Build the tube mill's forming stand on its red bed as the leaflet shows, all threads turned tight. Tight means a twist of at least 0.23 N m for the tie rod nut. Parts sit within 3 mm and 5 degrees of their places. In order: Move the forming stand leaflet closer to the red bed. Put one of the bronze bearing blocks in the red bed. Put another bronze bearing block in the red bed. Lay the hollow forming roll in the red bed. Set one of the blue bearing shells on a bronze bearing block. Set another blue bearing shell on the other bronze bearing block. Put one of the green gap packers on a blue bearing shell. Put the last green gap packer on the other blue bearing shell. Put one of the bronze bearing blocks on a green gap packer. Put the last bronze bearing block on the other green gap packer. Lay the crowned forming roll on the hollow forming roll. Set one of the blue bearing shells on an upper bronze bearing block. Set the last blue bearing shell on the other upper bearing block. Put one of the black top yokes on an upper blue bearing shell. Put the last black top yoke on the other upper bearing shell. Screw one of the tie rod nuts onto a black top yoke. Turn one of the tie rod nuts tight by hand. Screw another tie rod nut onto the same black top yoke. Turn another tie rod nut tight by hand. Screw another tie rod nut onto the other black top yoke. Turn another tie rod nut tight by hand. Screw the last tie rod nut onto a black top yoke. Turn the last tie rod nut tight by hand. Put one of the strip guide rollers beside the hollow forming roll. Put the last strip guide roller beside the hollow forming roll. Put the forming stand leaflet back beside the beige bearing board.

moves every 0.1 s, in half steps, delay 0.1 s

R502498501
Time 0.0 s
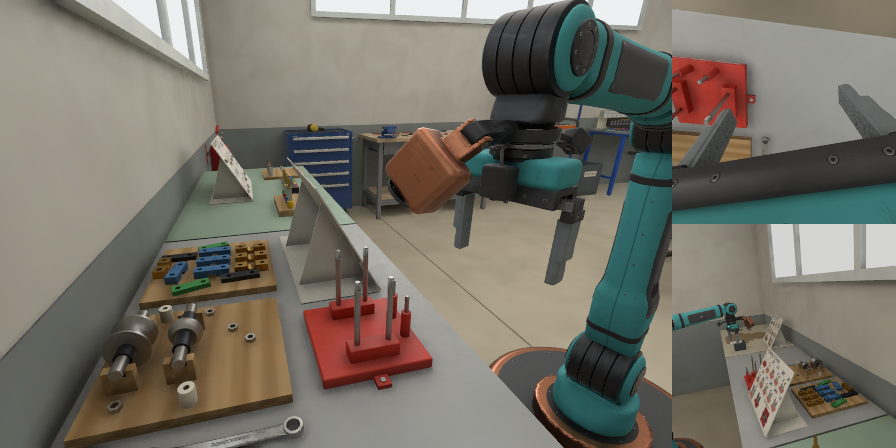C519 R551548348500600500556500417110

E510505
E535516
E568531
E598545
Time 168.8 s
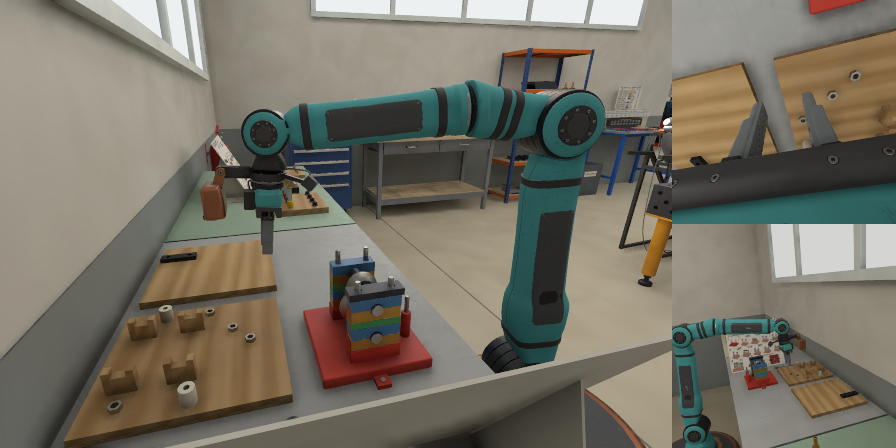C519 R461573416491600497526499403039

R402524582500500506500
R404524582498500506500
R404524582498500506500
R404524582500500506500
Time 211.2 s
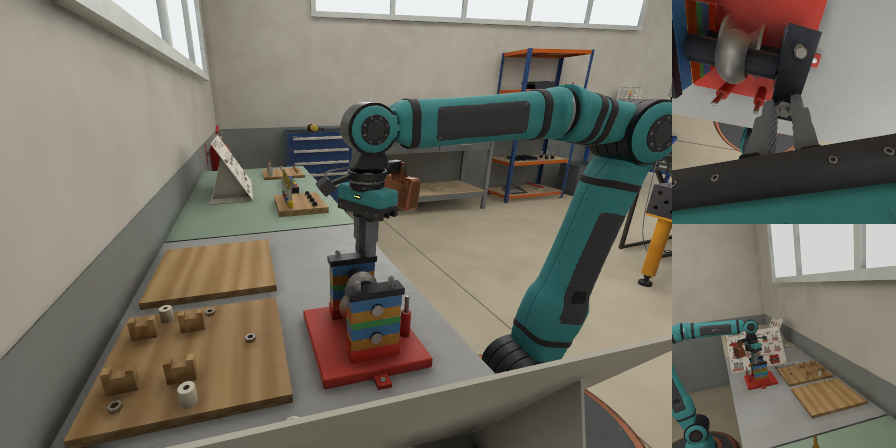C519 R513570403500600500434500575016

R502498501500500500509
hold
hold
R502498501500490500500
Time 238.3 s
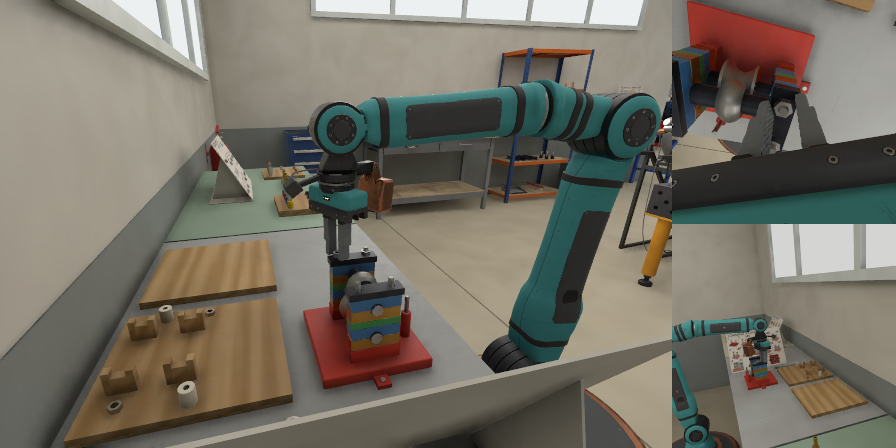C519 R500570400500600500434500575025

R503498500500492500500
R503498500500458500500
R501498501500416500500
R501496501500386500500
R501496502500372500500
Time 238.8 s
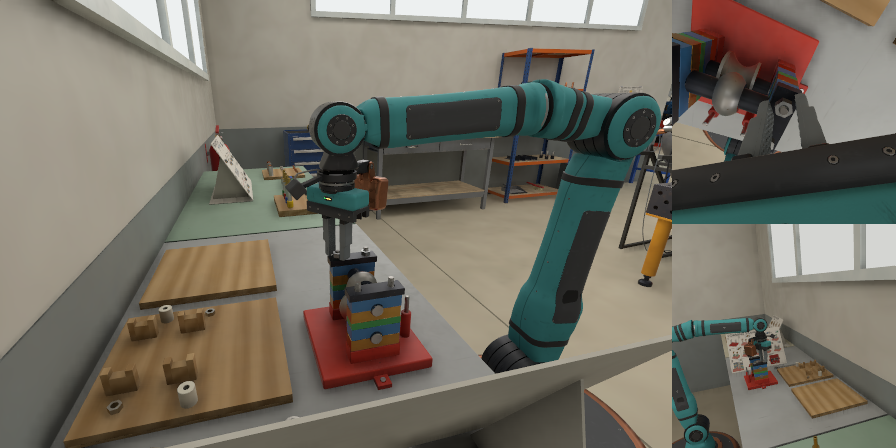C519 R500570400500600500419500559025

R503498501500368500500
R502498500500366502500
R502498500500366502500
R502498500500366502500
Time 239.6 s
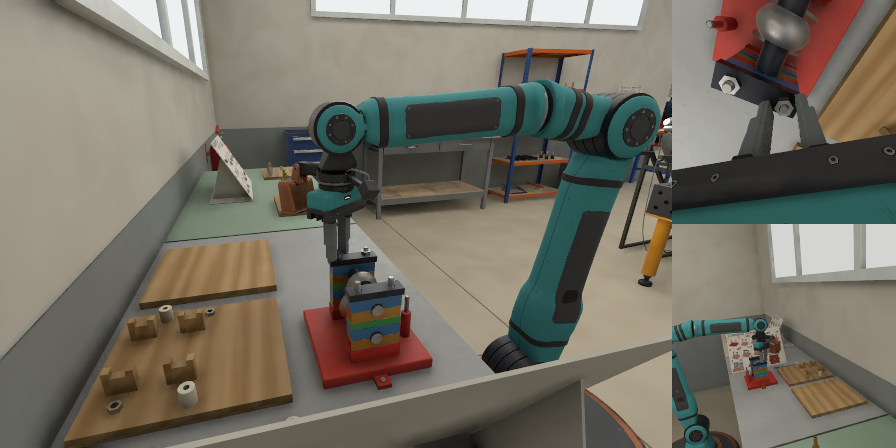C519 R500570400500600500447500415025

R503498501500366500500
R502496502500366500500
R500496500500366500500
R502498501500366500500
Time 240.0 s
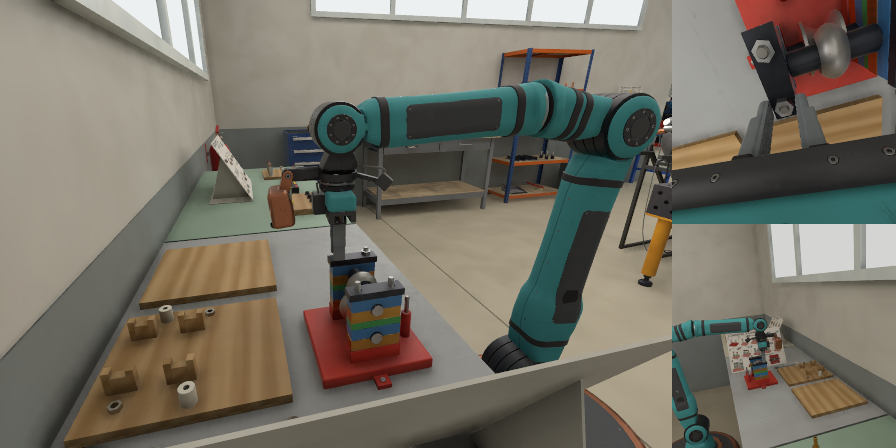C519 R500570400500600500527500404025

R502498501500366500500
R502498501498366499500
R501498502499366498500
R503498501500366500500
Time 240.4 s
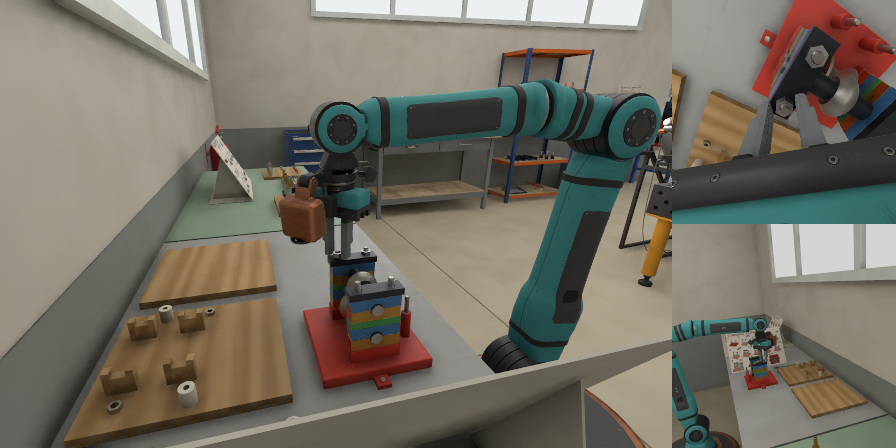C519 R500569400500600500589500455025

R502498499500366500500
R502496500500366500500
R502498500500366500500
R502498501500366500500
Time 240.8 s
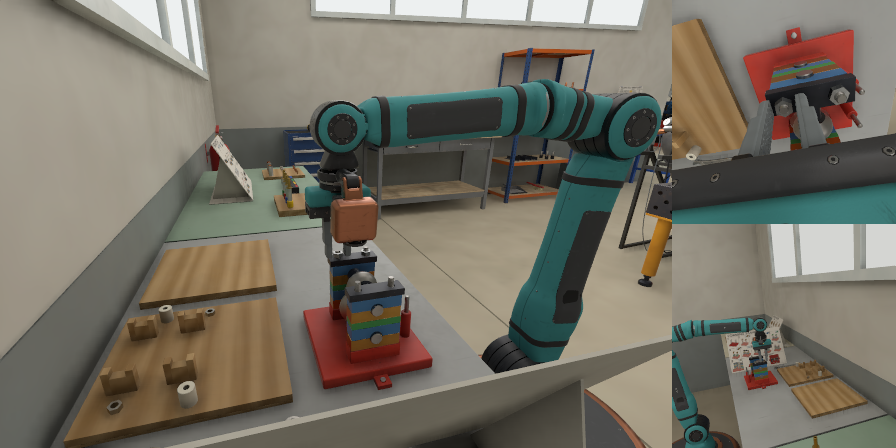C519 R500569400500600500594500535025

R502498501501368498500
R501498501501396499500
R502498499502440499500
R502498499
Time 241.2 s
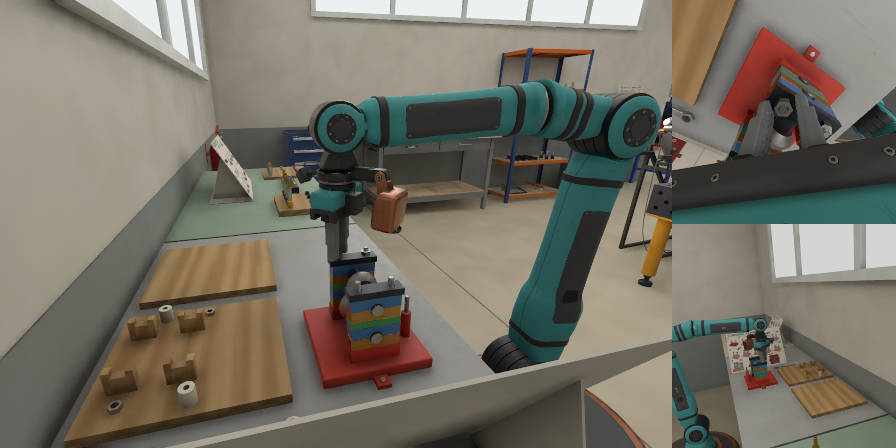C519 R500569400500600500541500591025

hold
hold
R503498501500500500475
hold
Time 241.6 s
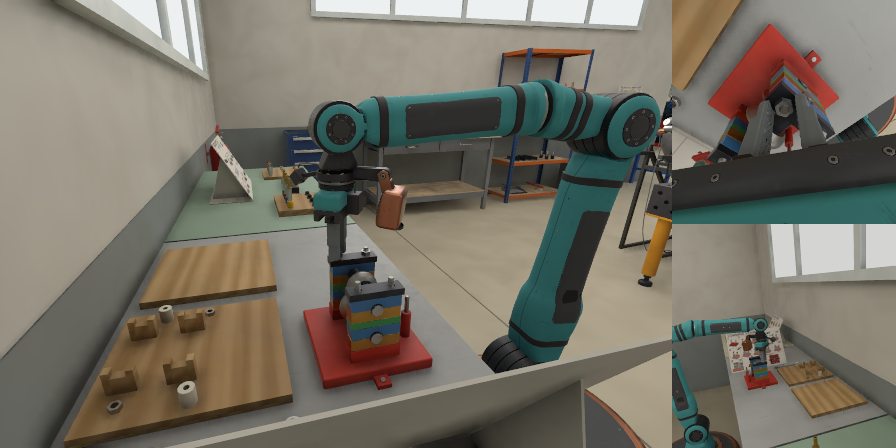C519 R500569400500600500532500595025

hold
hold
hold
R503498501500530500500
R503498501500574500500
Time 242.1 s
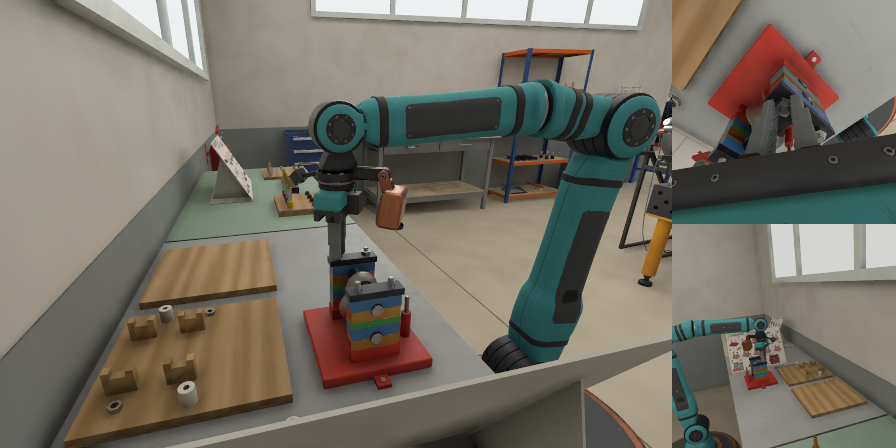C519 R500569400500600500532500595016

R503498501500612500500
R503498501499628503500
R503498500498632501500
R502498501499634502500
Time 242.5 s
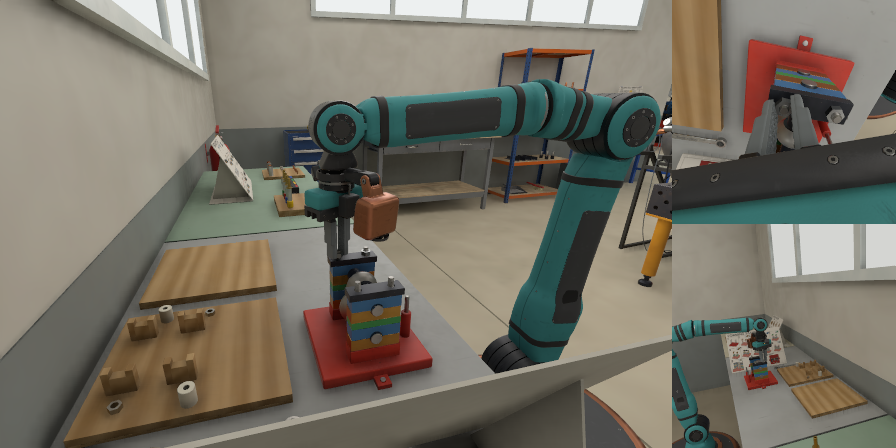C519 R500569400500600500584500555016

R502498501500634500500
R502498501500634500500
R502498500500634502500
R500498500500634502500
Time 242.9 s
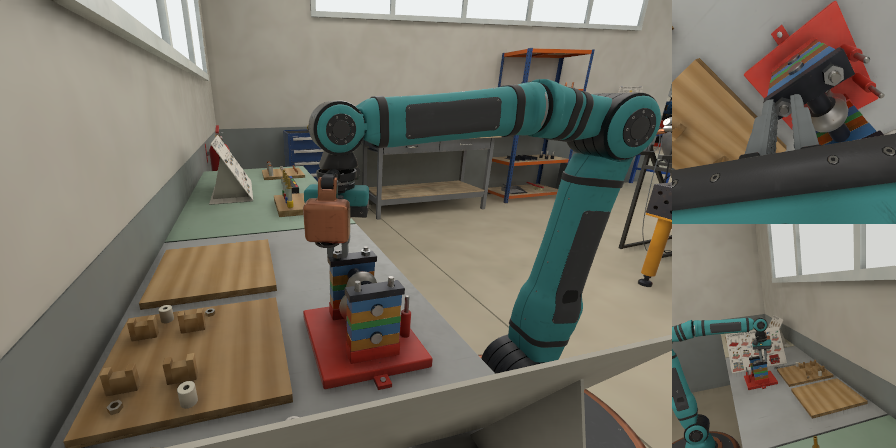C519 R500570400500600500597500475016

R500498500501634502500
R500498500501634502500
R500498500501634501500
R500498500499634502500
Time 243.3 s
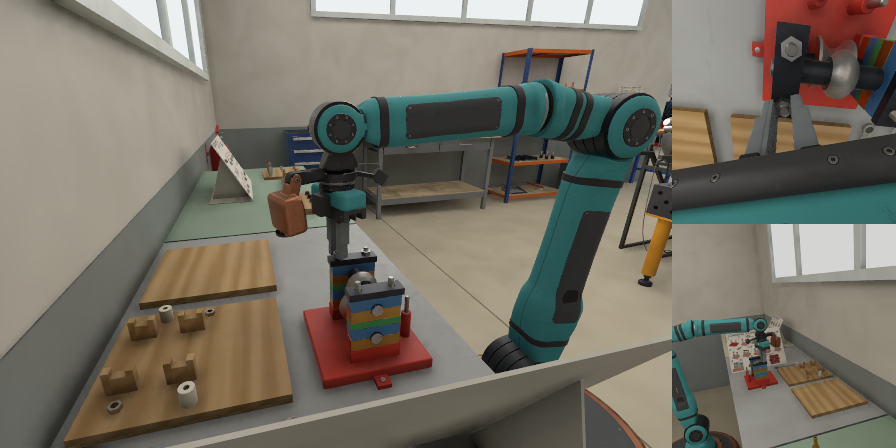C519 R500570400500600500547500412016

R500498500499634502500
R500498502500634502500
R500498502500634500500
R500498502500634500500
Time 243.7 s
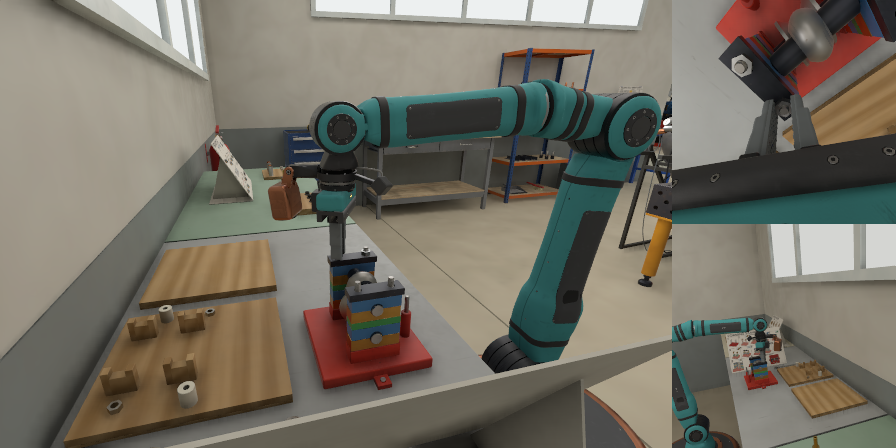C519 R500570400500600499466500406016

R501498502500634500500
R500498503503634500500
R500498503503634500500
R501498503502634501500
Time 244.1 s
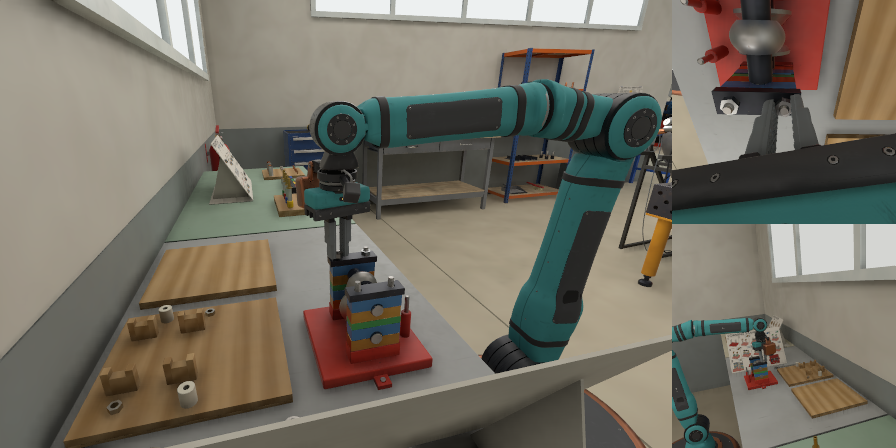C519 R500570399500600499408500461016

R501498502500634500500
R502498502500634500500
R500498502500634500500
R501498502500614500500
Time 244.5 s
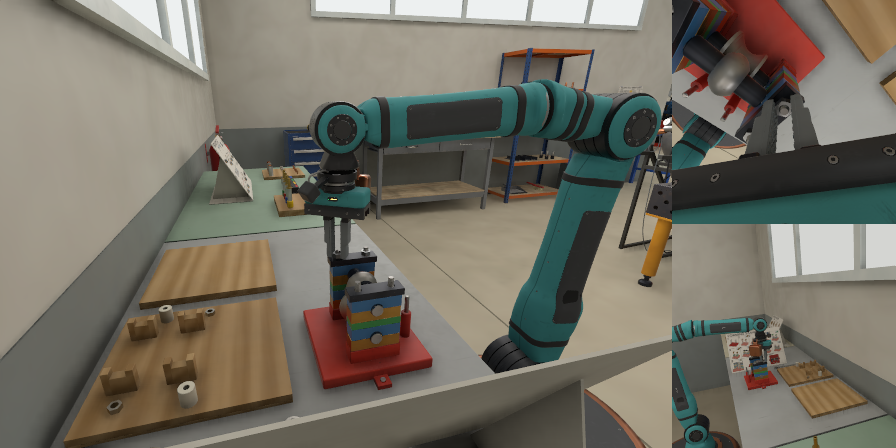C519 R500570399500600500409500542016

R502498503500570500500
hold
hold
hold
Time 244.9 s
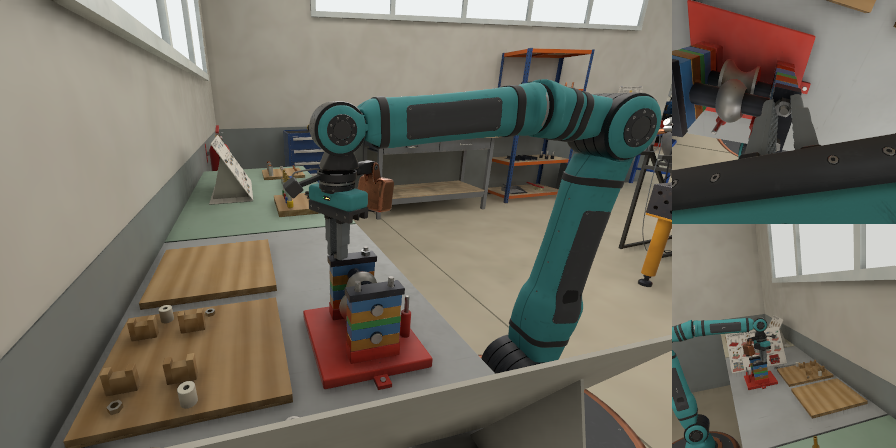C519 R500570400500600500434500575016

hold
R502498501500500500500
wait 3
R502498501500500500510
R502498501500500500509
hold
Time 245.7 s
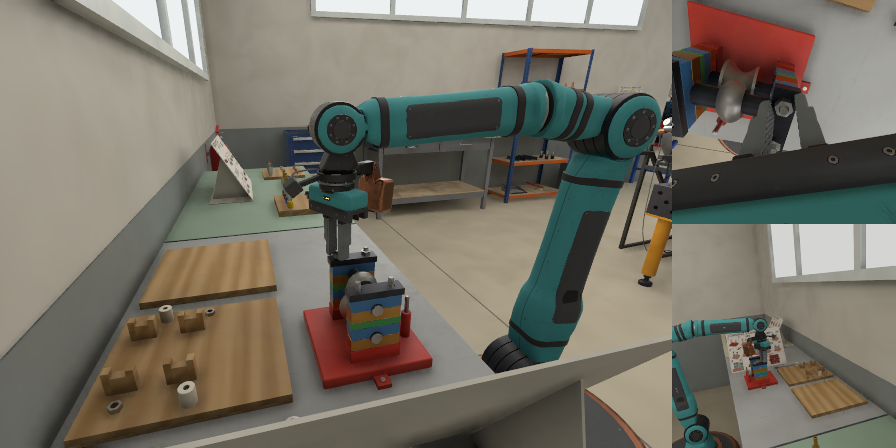C519 R500570400500600500434500575026

hold
R503498500500486500500
R503498500500446500500
R501498501500406500500
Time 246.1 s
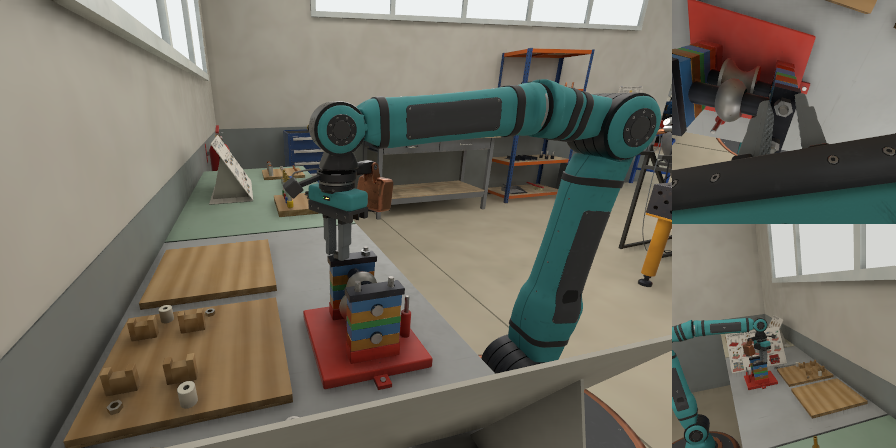C519 R500570400500600500431500572025

R501498501500378500500
R501498502500370500500
R503498501500366500500
R504498501500366502500
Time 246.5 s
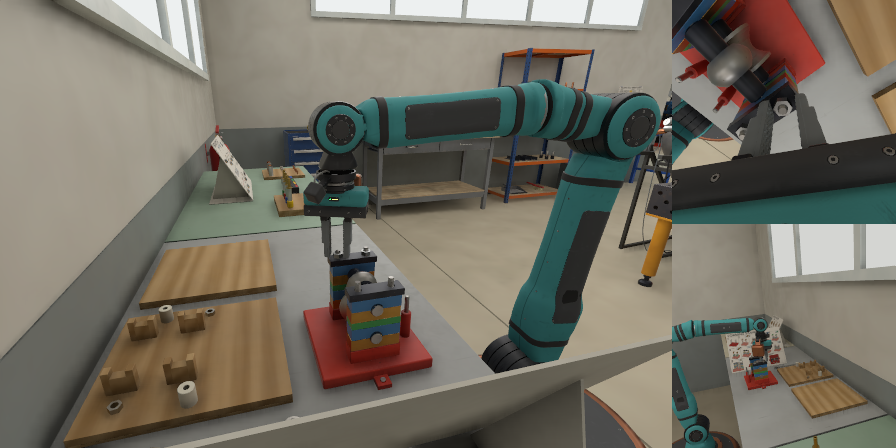C519 R500570400500600500400500508025

R504498500500366502500
R502498500501366502500
R502498501502366501500
R502498501500366500500
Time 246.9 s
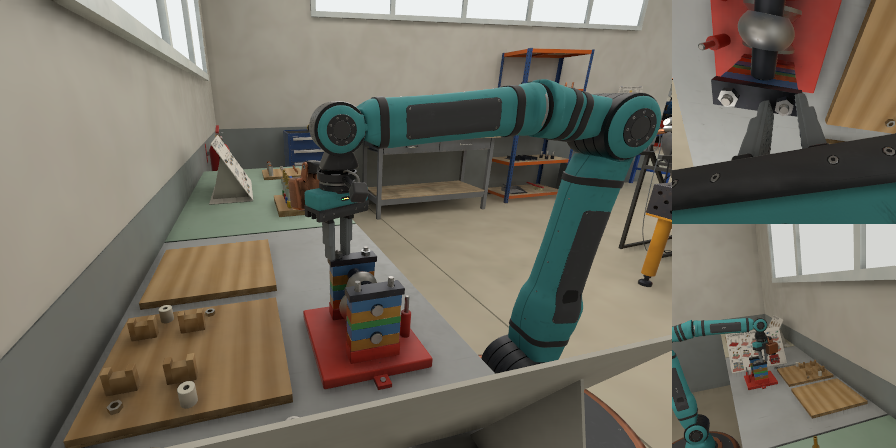C519 R500570400500600500427500431025

R503496500500366500500
R502498499500366500500
R502498499500366500500
R502498500500366500500
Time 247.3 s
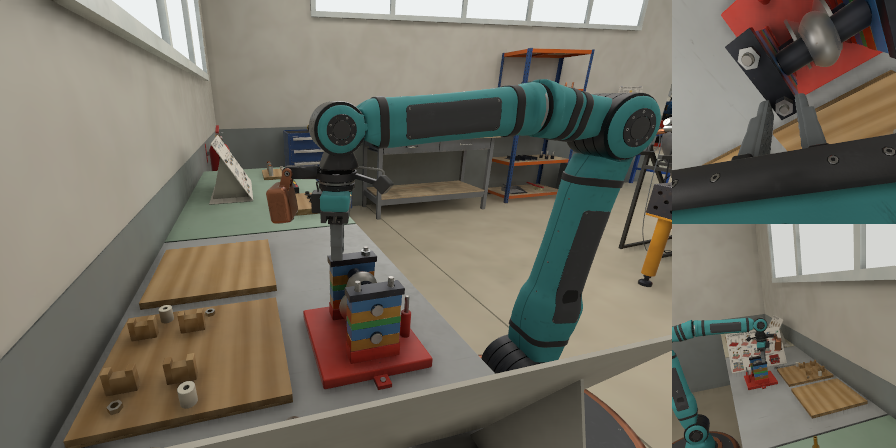C519 R500570400500600500502500400025

R502498502500366500500
R502498501500366500500
R502498501500366500500
R501498501499366499500
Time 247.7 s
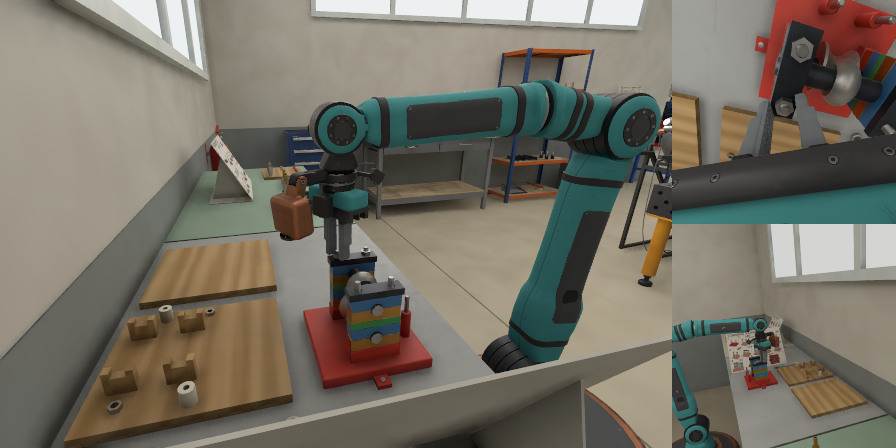C519 R500570400500600501575501434025

R501498502499366498500
R503498501500366500500
R502498500500366500500
R502498500500366500500
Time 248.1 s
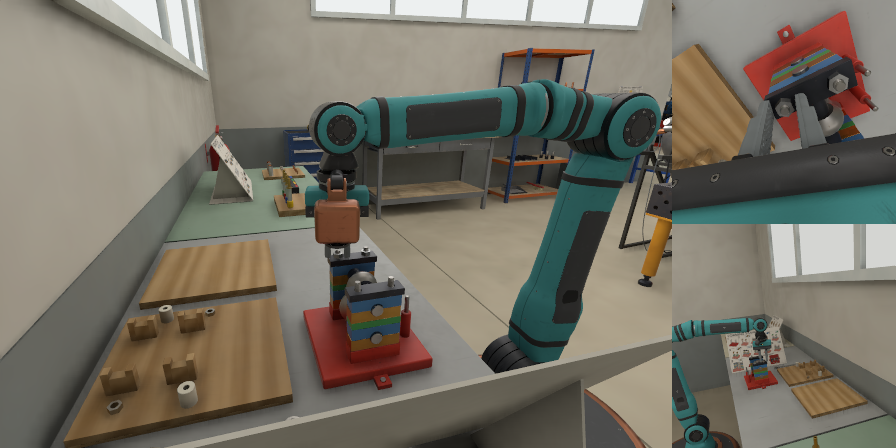C519 R500570400500600500599500511025

R502498500500366500500
R502498501500366500500
R502498501501372498500
R500498500501408499500
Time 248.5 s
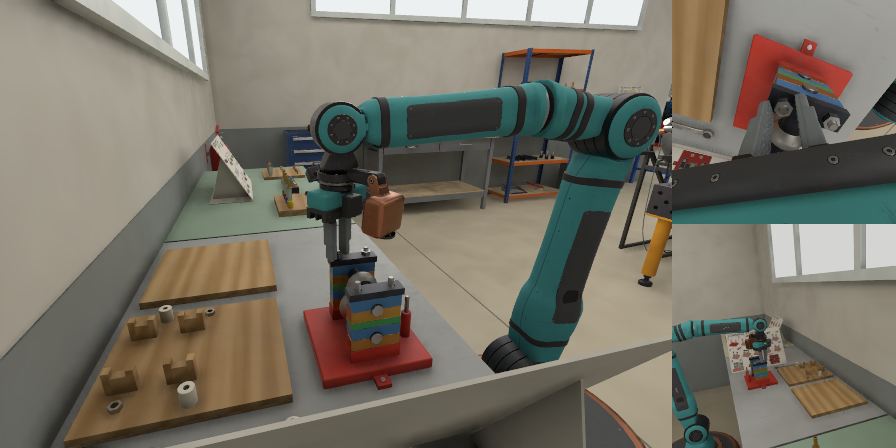C519 R500570400499600500559501581025

R502498499502452499500
hold
hold
hold
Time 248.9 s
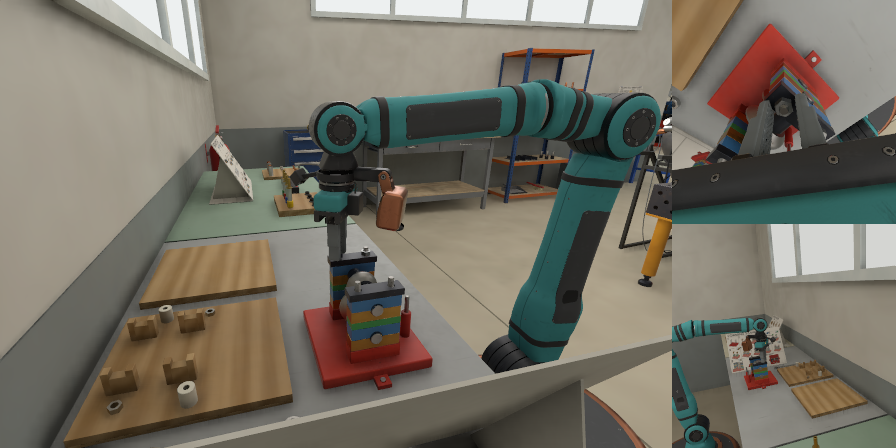C519 R500570400500600500531500595025

R501498502500500500475
hold
hold
hold
R503498501500506500500
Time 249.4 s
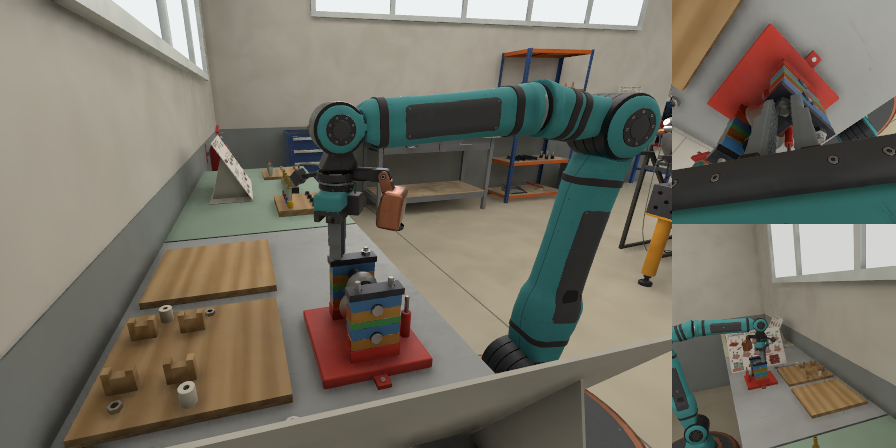C519 R500570400500600500531500595016

R503498501500542500500
R503498501500586500500
R503498501500620500500
R501498502498632501500
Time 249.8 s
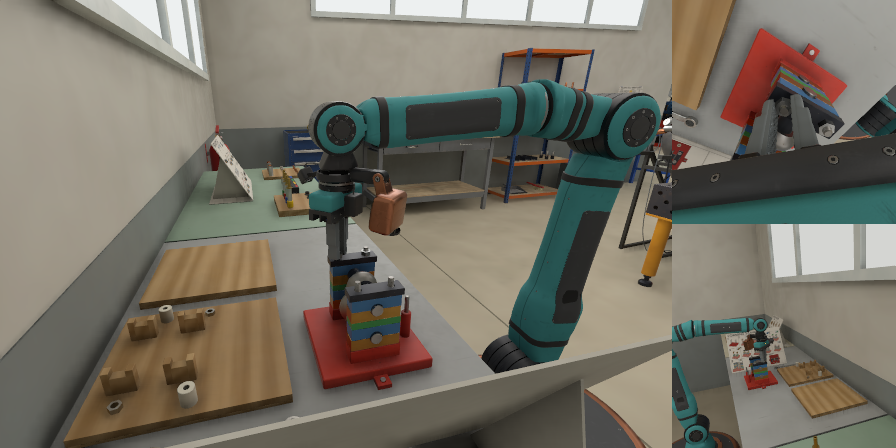C519 R500570400500600500560500580016

R501498501499634501500
R502498501499634502500
R502498501499634502500
R502498500500634502500
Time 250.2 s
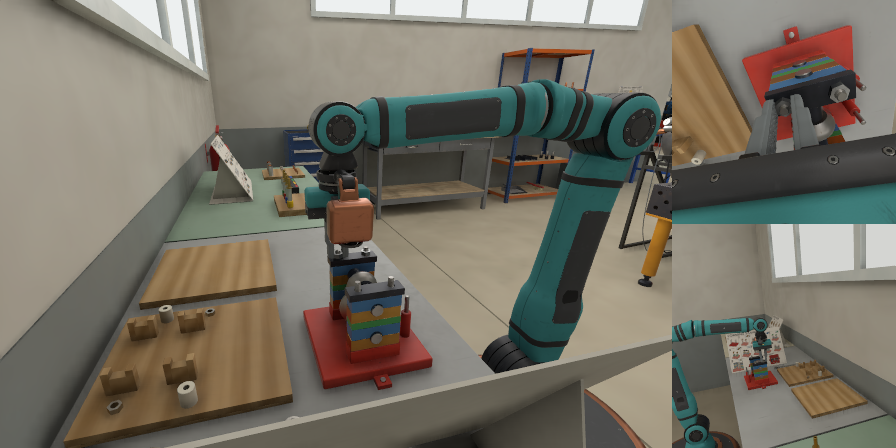C519 R500570400500600500600500510016

R502498500500634502500
R500498500500634502500
R501498502500634500500
R501498502500634500500
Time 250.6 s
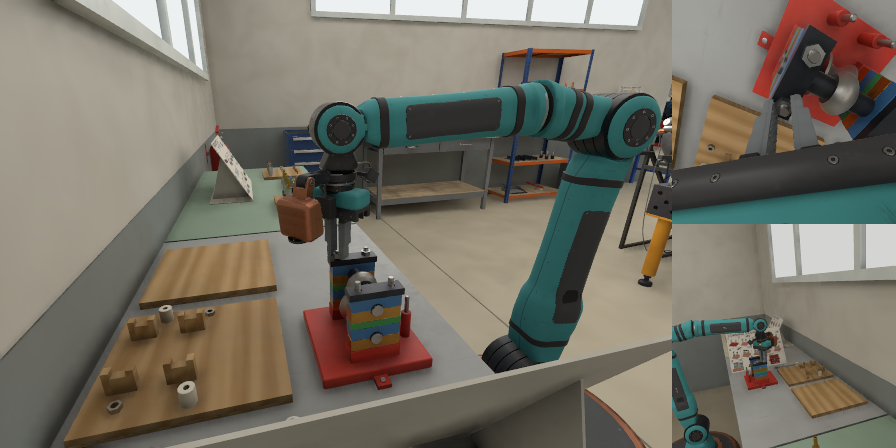C519 R500570400500600500574500433016

R501498501500634500500
R500498500502634501500
R500498500502634501500
R500498502502634500500
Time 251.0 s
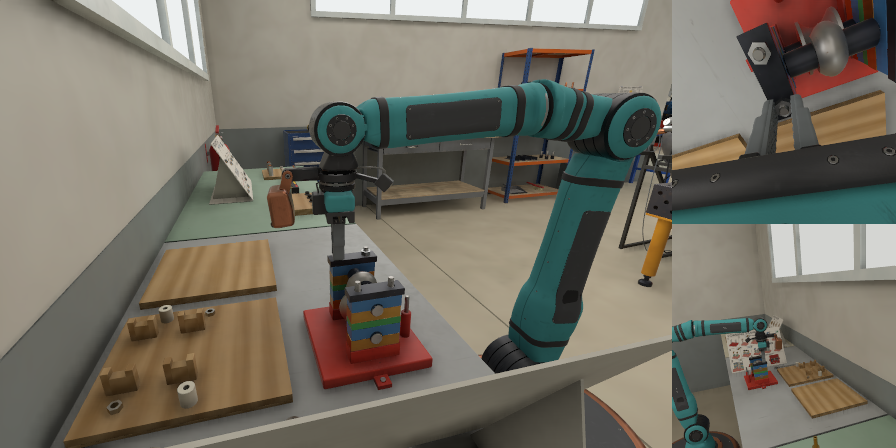C519 R500570400500600500501500400016

R500498502500634502500
R501498502501634502500
R501498502501634502500
R501498502500634500500
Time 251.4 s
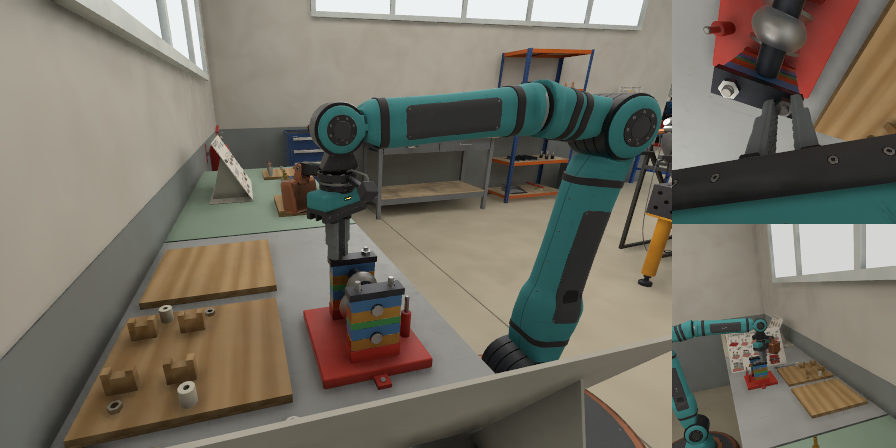C519 R500570400500600500427500432016

R500498503500634500500
R501498503500634500500
R502498502500634500500
R502498502500634500500
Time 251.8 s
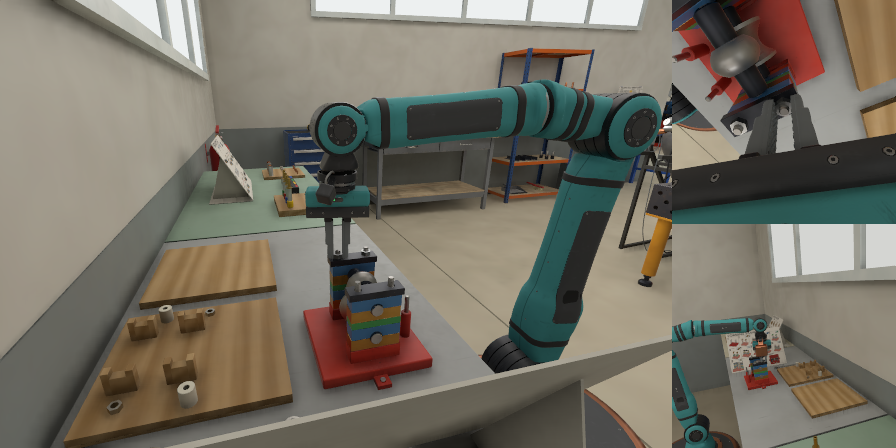C519 R500570400500600500400500509016

R500498502500632500500
R501498502500600500500
R501498502500556500500
hold
